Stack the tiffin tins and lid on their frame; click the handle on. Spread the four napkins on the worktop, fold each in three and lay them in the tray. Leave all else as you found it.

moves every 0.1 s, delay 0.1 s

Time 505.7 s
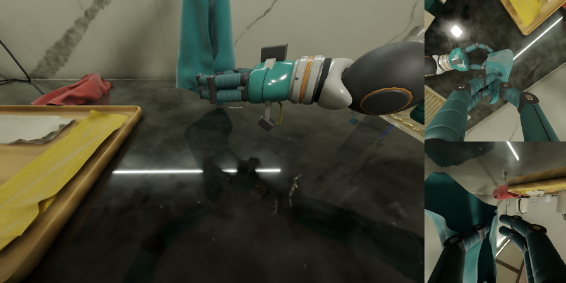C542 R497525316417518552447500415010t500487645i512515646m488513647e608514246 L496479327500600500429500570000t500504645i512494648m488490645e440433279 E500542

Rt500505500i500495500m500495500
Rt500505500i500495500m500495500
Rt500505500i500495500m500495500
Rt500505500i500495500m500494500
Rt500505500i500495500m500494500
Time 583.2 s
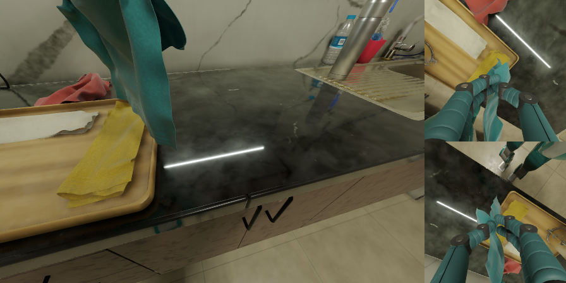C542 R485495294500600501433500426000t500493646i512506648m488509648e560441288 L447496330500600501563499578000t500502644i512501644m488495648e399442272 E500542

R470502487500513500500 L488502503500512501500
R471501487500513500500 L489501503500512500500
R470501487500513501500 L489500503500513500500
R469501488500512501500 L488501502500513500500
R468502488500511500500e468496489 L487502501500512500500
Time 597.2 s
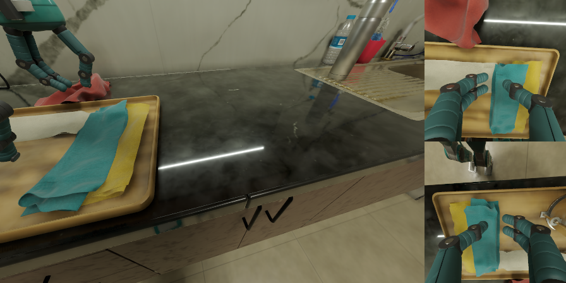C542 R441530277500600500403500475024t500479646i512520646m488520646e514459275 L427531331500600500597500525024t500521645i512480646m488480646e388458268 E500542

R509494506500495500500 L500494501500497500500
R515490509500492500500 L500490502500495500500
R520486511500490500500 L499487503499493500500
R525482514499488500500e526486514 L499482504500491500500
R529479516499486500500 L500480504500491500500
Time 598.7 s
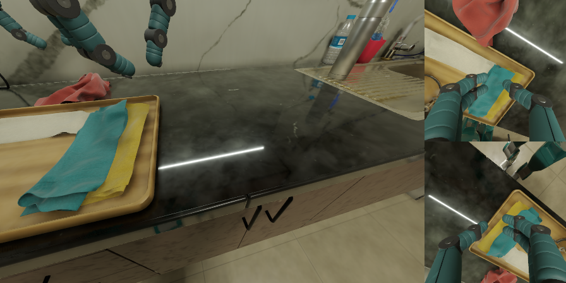C542 R482512296500600500440500420024t500479646i512520646m488520646e558448289 L425513335500600500577500564024t500521645i512480646m488480646e391450269 E500542

R536495513500485499500 L499494502500490500500
R537495512500486499500 L499494502500490500500
R539497511500488500500 L499495503500490500500
R542500510500489500500e537500493 L499495503500490500500
R543502509500490499500e537500490 L499495503500490500500
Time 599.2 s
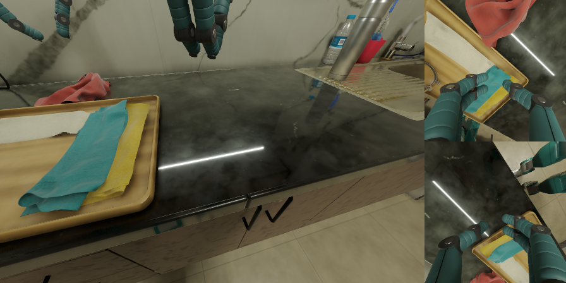C542 R504509304499600500466500406024t500479646i512520646m488520646e578449288 L424509337500600500561500580024t500521645i512480646m488480646e392449269 E500542

R544502509499491499500e536502489 L498494503500489500500
R544501509500491500500e536502487 L499493503500489500500
R544504508500491500500e534504485 L499496502499490500500
R544502509500491499500e532502484 L499494502500490500500
R543502509500491499500e529502483 L499493503500490500500
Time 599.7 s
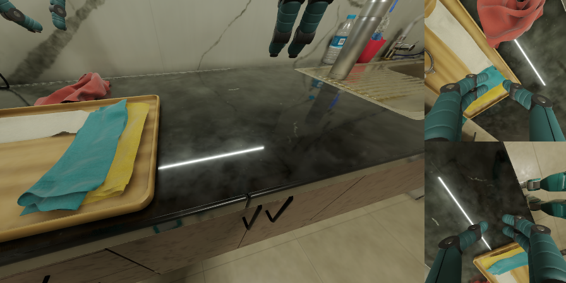C542 R529510309499600500484500401024t500479646i512520646m488520646e599450281 L424506338500600499543500590024t500521645i512480646m488480646e393447270 E500542

R537504507499492500500e525504485 L499497502499491500500
R530500506500494500500 L499495502500493500500
R523502504500496499500 L499498501500495500500
R516501503500497499500 L499498501500496500500
R508500502500498500500
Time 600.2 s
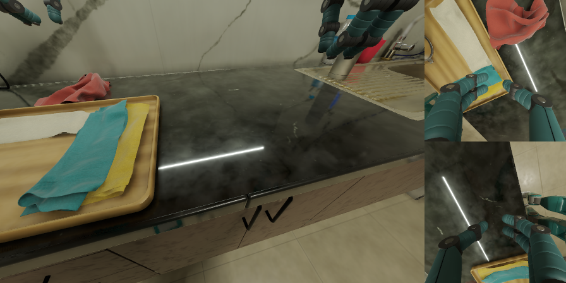C542 R548511313500600500497500400024t500479646i512520646m488520646e611451274 L423504339500600499529500596024t500521645i512480646m488480646e394446270 E500542

hold
hold
hold
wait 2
L500500501
R500501501
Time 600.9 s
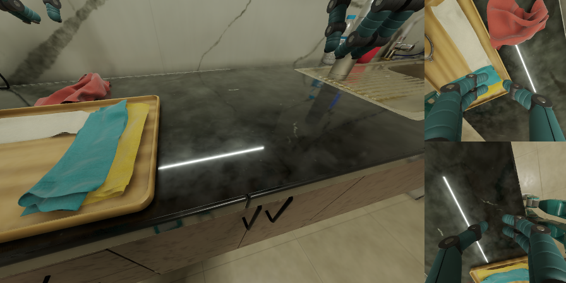C542 R550511314500600500499500400024t500479646i512520646m488520646e612451273 L423503339500600500527500596024t500521645i512480646m488480646e394446270 E500542

hold
hold
hold
B504501505
B515503519
B528505537
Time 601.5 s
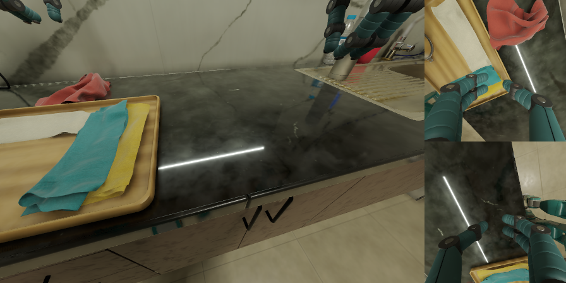C542 R549511314500600500499500400024t500479646i512520646m488520646e612451274 L423503339500600500527500596024t500521645i512480646m488480646e394446271 E500542

B539506550
B542507553
R500500501 B538506547
B526504533
B510502515
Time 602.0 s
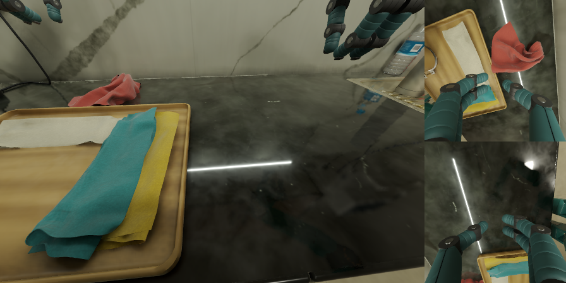C542 R549508311500600499500499400024t500479646i512520646m488520646e612448270 L422501336500600499526501597024t500521645i512480646m488480646e395443265 E500542

hold
hold
hold
hold
hold
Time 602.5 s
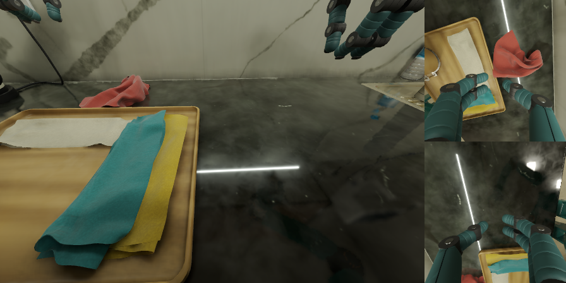C542 R547508308500600500498500400024t500479646i512520646m488520646e609448267 L420500335500600500528500596024t500521645i512480646m488480646e391443267 E500542

hold
hold
hold
hold
L499499501501502500500t500505500i500495500m500495500
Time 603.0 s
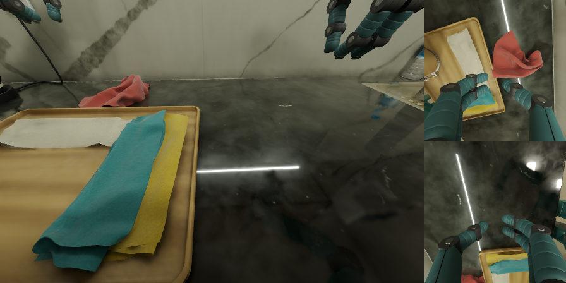C542 R546508311500600500498500400024t500479646i512520646m488520646e608448270 L419500337500600500528500596024t500521645i512480646m488480646e391443269 E500542

L498498502501504500500t500506500i500494500m500494500
L497501503501506500500
L497506505501508501500
L495510507501510501500
L494513508501512501500
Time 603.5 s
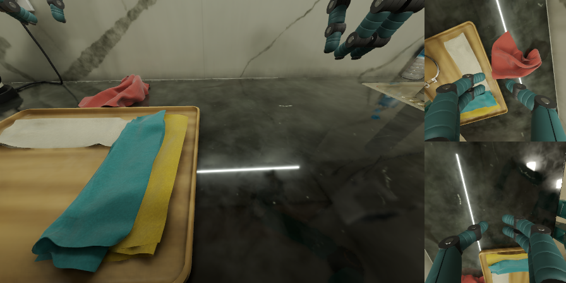C542 R546508311500600500498500400024t500479646i512520646m488520646e608448270 L418500338500600501534499594035t500527645i512475647m488475646e391444269 E500542

L494514508501512501500
L494513508501512501500
L494512508501513501500
L494513509501513501500
L495513509501512501500
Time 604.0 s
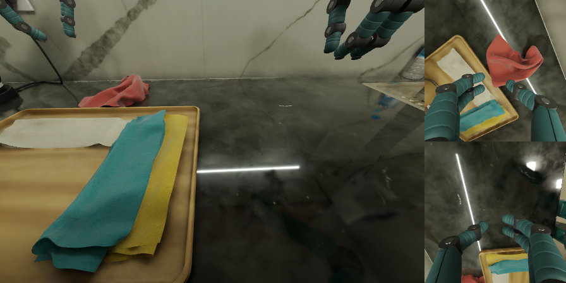C542 R546508311500600500498500400024t500479646i512520646m488520646e608448270 L415507343499600502555499584036t500527645i512474647m488474646e392448271 E500542

L494513508501512501500
L494513508501512501500
L494513508501512501500
L494512508501513501500
L494513508501513501500
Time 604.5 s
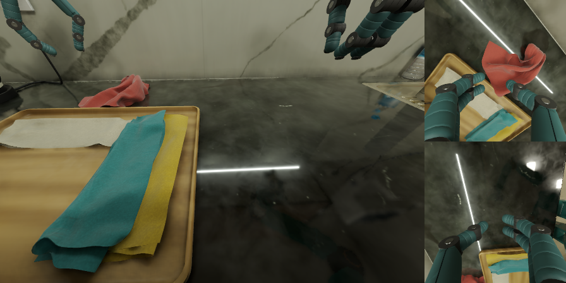C542 R546508311500600500498500400024t500479646i512520646m488520646e608448270 L412515348498600504575499566036t500527645i512474647m488474646e394452273 E500542

L495515509501512501500
L494518510500512501500
L494524511500512501500
L494530513501512500500
L494533513500512500500
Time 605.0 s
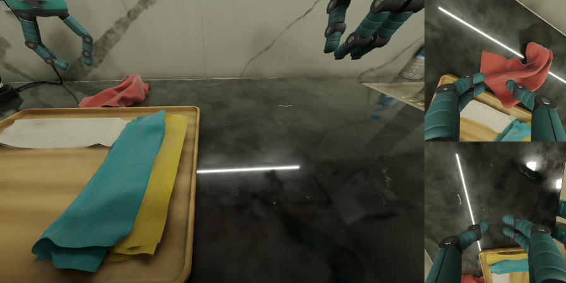C542 R546508311500600500498500400024t500479646i512520646m488520646e608448270 L408525353497600505589500546036t500527645i512474647m488474646e398458276 E500542

L495533511500511501500
L498530507
L499525504501502500500
L499518501
L500513500
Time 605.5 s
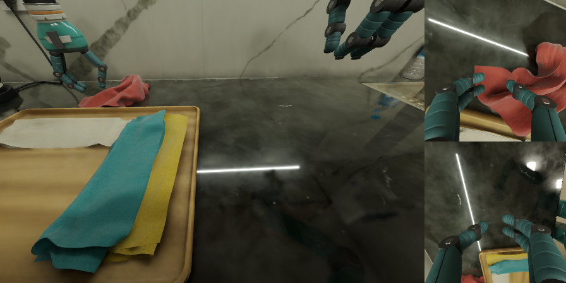C542 R546508311500600500498500400024t500479646i512520646m488520646e608448270 L406540357498600505594501533036t500527645i512474647m488474646e406469281 E500542

L500507500
hold
hold
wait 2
L500501500
L500501499
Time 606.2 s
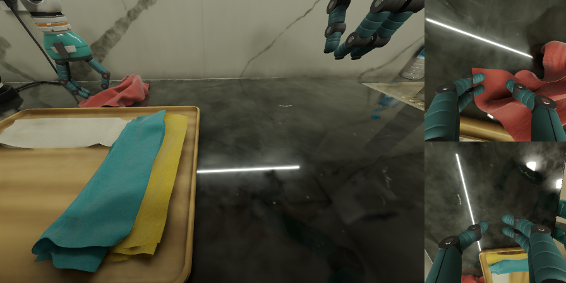C542 R546508311500600500498500400024t500479646i512520646m488520646e608448270 L406545357498600506595500532036t500527645i512474647m488474646e406471281 E500542

hold
hold
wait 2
L500501500
L500503500
L500504500
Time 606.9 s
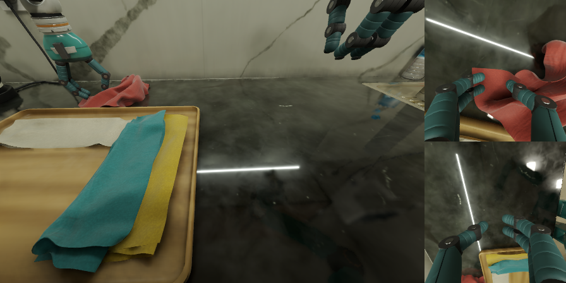C542 R546508311500600500498500400024t500479646i512520646m488520646e608448270 L406546357498600506595500532036t500527645i512474647m488474646e406471280 E500542

L500503500
L500503500
L500504500
L500504501
Lm500499501
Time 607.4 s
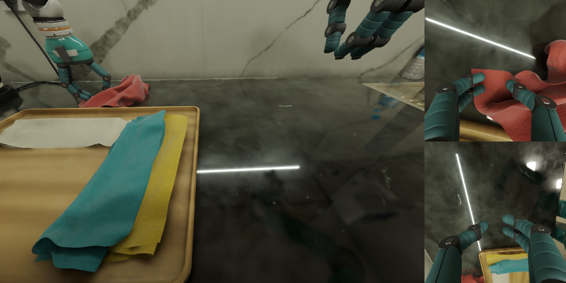C542 R546508311500600500498500400024t500479646i512520646m488520646e608448270 L406547357498600506595500532036t500527645i512474647m488475646e407472281 E500542

L501504500
hold
Lm500498502
hold
Lt500496500i500504500m500501502
L502504501t500495500i500505500m500503501
L503503501m500504501
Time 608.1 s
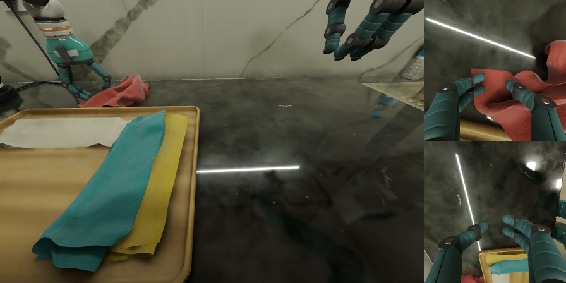C542 R546508311500600500498500400024t500479646i512520646m488520646e608448270 L406547357497600506595501532033t500525645i512476647m488475646e407473281 E500542

Lt500495500i500505500
L503503501t500495500i500505500m500504500
L504503501i500505500m500504500
L504503501t500495500i500505500m500504501
L503503501t500496500i500505500
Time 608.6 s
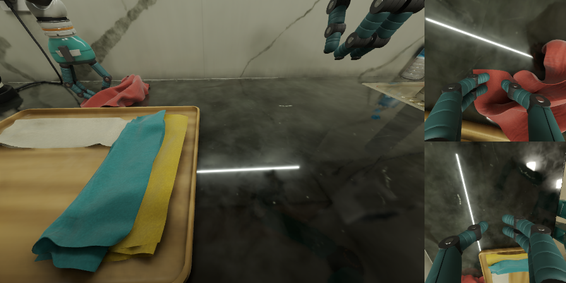C542 R546508311500600500498500400024t500479646i512520646m488520646e608448270 L407547358497600506595501532020t500518645i512483647m488480646e408473281 E500542

L503503501t500496500i500505500m500503501
L503504501t500495500i500505500m500504501
L504504501i500505500
L504503501t500495500i500505500m500504501
L504504501t500495500i500505500m500504501
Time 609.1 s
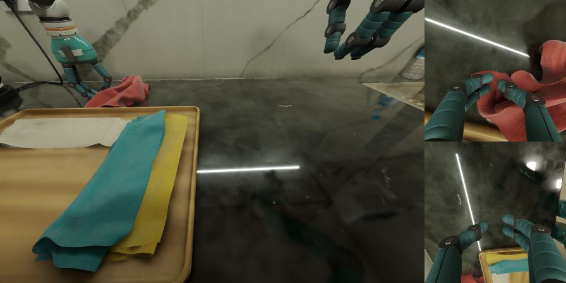C542 R546508311500600500498500400024t500479646i512520646m488520646e608448270 L408547358497600506595501532007t500512645i512490647m488485646e409473282 E500542

L504504501i500505500m500504501
L504503501t500495500i500505500m500504501
L504504501t500495500i500505500m500504501
Lt500495500i500506500m500504500
L502504500t500495499m500505500
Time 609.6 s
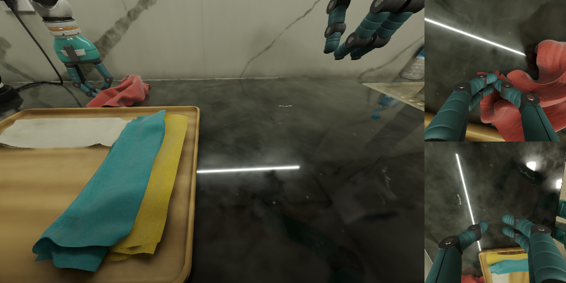C542 R546508311500600500498500400024t500479646i512520646m488520646e608448270 L410547359498600506595500532000t500506646i512496647m488491646e410473282 E500542

Lt500496500m500505500
L501504500t500498500
L501504500t500498499m500501500
L501504500t500490495i500509496m500507497
Lt500482490i500514492m500513494
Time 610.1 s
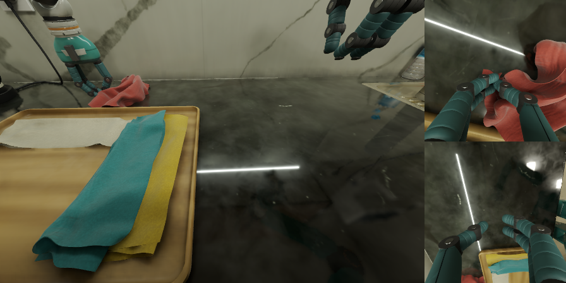C542 R546508311500600500498500400024t500479646i512520646m488520646e608448270 L410547359498600506595500532000t500505647i512498648m488493647e410473282 E500542

Lt500477487i500518490m500517492
Lt500481489
Li500515491
hold
R500495500501500500500 L500500500
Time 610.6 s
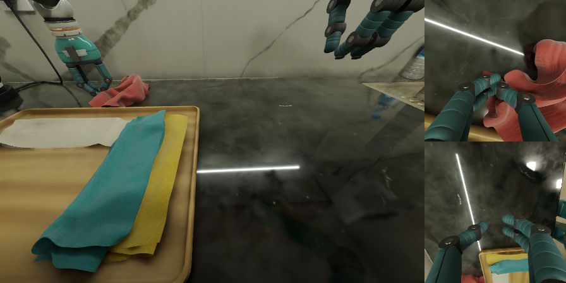C542 R546508311500600500498500400024t500479646i512520646m488520646e608448270 L410547359498600506595500532000t500499644i512501646m488500644e410473282 E500542

L500499499
L500498498
L500495498499500500500
L500492499
L501491499
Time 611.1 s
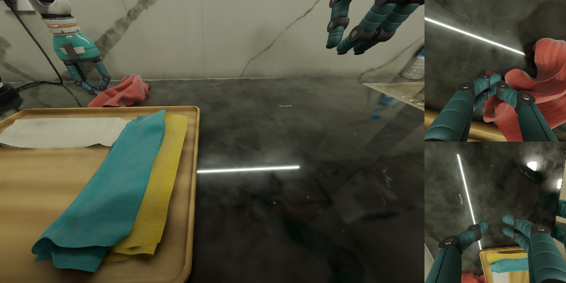C542 R546506311500600501498501400024t500479646i512520646m488520646e609447269 L410545358498600505595500532000t500498644i512502646m488500644e409472282 E500542

L501492498500501500500
L500493498
L500495499499500500500t500484490
hold
Lt500507502i500494501m500495502
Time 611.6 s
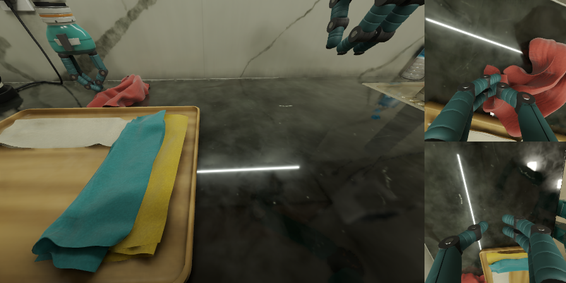C542 R546506311500600501498501400024t500479646i512520646m488520646e609447269 L410541358498600505595501532000t500498644i512502646m488500644e408469281 E500542

hold
Lm500495502
Lt500501500i500501499m500499500
Lt500499499m500501500
Lt500502500i500499500m500499500
Lt500505501i500497501m500496501
hold
Lt500504501
L500500500500501500500
L499499499500504501500t500510502i500491502m500491502
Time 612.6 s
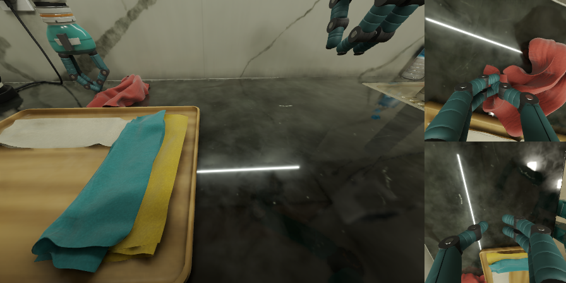C542 R546506311500600501498501400024t500479646i512520646m488520646e609447269 L411541358498600505595501532000t500501642i512499645m488498645e408469281 E500542

L498498499500507501500t500520503i500480503m500481503
L498497500500508502500t500527502i500473502m500475503
L498497500500508502500t500521501
L499499500500505501500t500511500i500489500m500490500
L499500500500502500500i500496500
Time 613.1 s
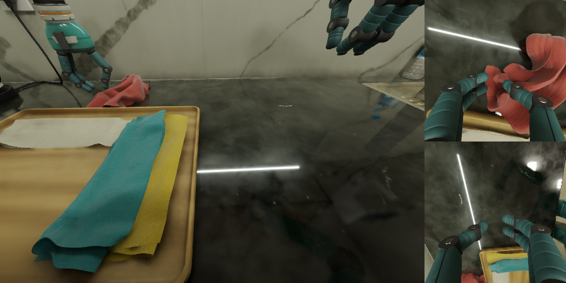C542 R546506311500600501498501400024t500479646i512520646m488520646e609447269 L410540357496600505598503522025t500522645i512480648m488479647e407468281 E500542

Lt500500501
L500500500i500500499m500501500
Li500501499
Lt500499500
hold
Lt500499500i500501500m500501499
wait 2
L505513501499500500500t500501500i500499500m500499500
